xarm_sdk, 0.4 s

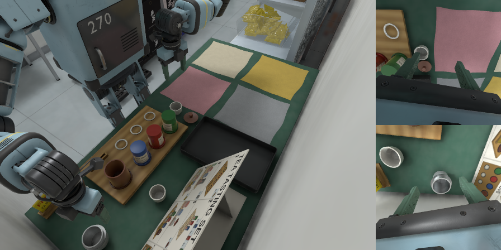R 442 -481 132, 3 -7 -100, 93 35 0, 85. L 285 79 164, 1 1 -100, 18 98 1, 75. Base. Camera 777 -453 729, -40 48 -78, 80 60 -4
right.set_servo_cartesian([441.6, -481.2, 131.8, 179.7, 4.5, 110.8])
right.set_gripper_position(655)
left.set_servo_cartesian([285.4, 78.5, 163.7, 179.6, 0.5, 169.9])
left.set_gripper_position(580)
base.move(0.0, 0.0, 0.0)

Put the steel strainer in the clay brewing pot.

right.set_servo_cartesian([453.0, -502.0, 131.3, 180.0, 4.5, 104.6])
left.set_servo_cartesian([285.3, 78.6, 163.8, 179.6, 0.5, 169.9])
base.move(0.0, 0.1, 0.0)
